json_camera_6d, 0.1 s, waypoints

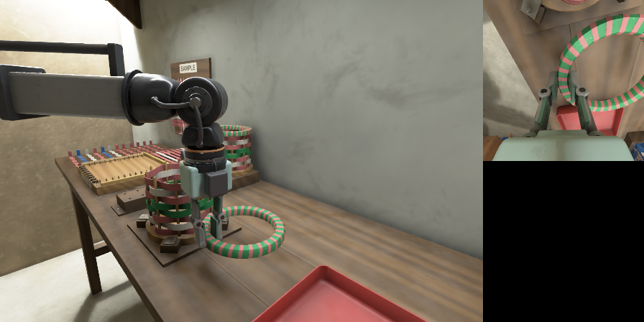R -59 129 438, 0 96 28, 85 -15 51, 18. Base. Camera 327, 0 -96 -28
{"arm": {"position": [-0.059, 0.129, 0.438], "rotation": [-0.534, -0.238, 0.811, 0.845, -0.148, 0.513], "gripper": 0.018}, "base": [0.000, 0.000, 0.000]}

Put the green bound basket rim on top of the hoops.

{"arm": {"position": [-0.069, 0.038, 0.420], "rotation": [-0.524, -0.235, 0.819, 0.852, -0.141, 0.505], "gripper": 0.000}, "base": [0.000, 0.000, 0.000]}
